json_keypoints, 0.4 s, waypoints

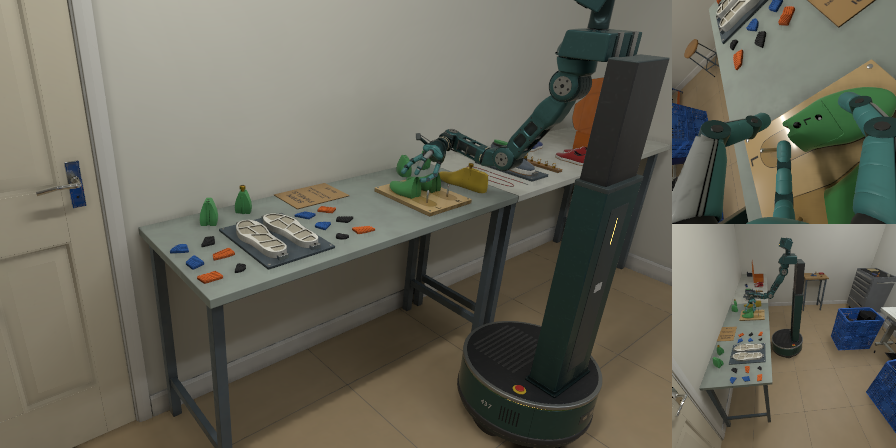R 485 244 110, -2 75 -67, 42 -60 -68, 69, tips 0 -27 152, 67 38 152, -22 12 152. Base. Camera -842 1698 776, 71 -57 -42, -61 -79 3
{"arm": {"points": [487.3, 154.1, 189.6, 465.9, 270.2, 140.2, 503.4, 216.8, 79.2], "thumb": [0.0, -27.1, 152.4], "index": [66.6, 38.5, 152.3], "middle": [-21.5, 12.4, 152.4]}, "base": [0.0, 0.0, 0.000]}

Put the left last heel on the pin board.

{"arm": {"points": [474.9, 161.7, 223.6, 500.0, 253.8, 138.1, 533.4, 175.1, 110.4], "thumb": [0.0, -26.6, 152.6], "index": [66.8, 38.6, 152.2], "middle": [-22.0, 12.7, 152.3]}}
